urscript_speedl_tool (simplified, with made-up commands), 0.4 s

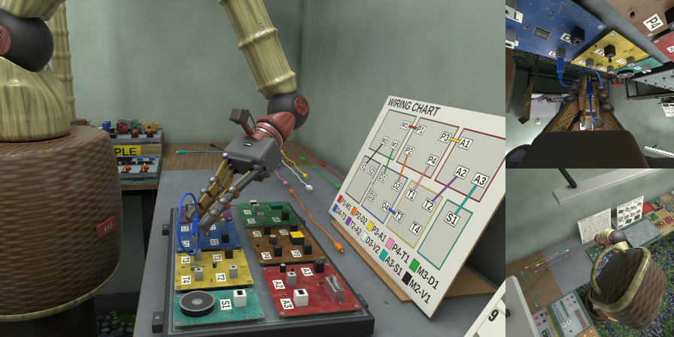R -78 255 635, -53 56 -63, 76 -1 -65, 10. Base. Camera 1160, 0 26 97, 100 -1 0

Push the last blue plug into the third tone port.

speedl(in_tool([0.005, 0.007, 0.006, 0.00, 0.03, 0.00]), a=5)
rq_move(254)
set_base([0.000, 0.000, 0.000])
